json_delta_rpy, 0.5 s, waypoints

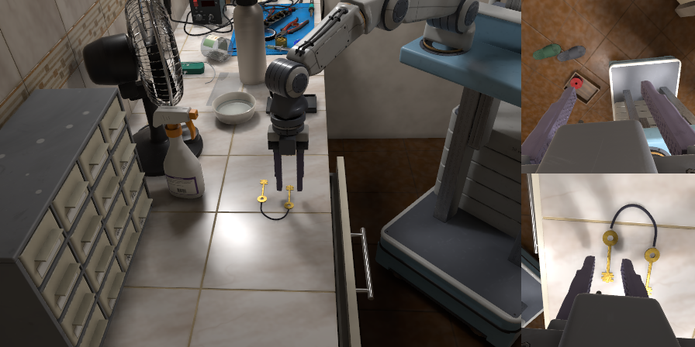R 904 -140 895, 9 9 -99, 69 -73 0, 32. L 550 262 1084, 0 0 -100, 0 -100 0, 80. Camera 1411 426 1570, -46 -61 -64, -76 65 -7

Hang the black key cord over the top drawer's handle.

{"right": {"position": {"x": 2.6, "y": -0.3, "z": -25.0}, "rotation": {"roll": 0.6, "pitch": -0.3, "yaw": 0.5}}, "left": {"position": {"x": -0.1, "y": 0.0, "z": 0.1}}}
